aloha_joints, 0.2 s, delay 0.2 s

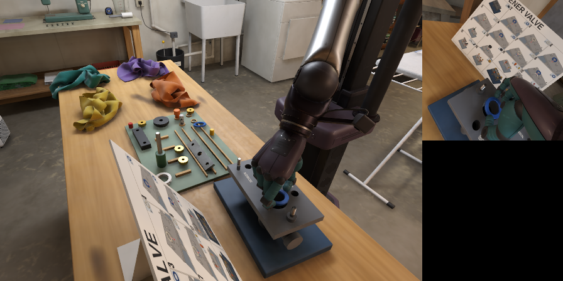R joints -43 23 -6 94 -14 26 30, 512 349 97, -1 7 -100, 94 34 1, 25, tips 17 20 107, 16 74 108, 6 45 64, -10 43 57, -22 41 52. Torso joints 543. Base. Camera 793 585 492, -38 -71 -59, -89 46 1
[-0.751, 0.407, -0.099, 1.637, -0.240, 0.462, 0.530, 0.26, 0.017, 0.020, 0.107, 0.016, 0.074, 0.108, 0.006, 0.045, 0.064, -0.010, 0.043, 0.057, -0.022, 0.041, 0.052, 0.543, 0.000, 0.000, 0.000]

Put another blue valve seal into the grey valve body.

[-0.802, 0.427, -0.139, 1.620, -0.298, 0.495, 0.567, 0.10, 0.017, 0.023, 0.106, 0.017, 0.070, 0.107, 0.006, 0.045, 0.064, -0.010, 0.042, 0.057, -0.021, 0.040, 0.053, 0.543, 0.000, 0.000, 0.000]
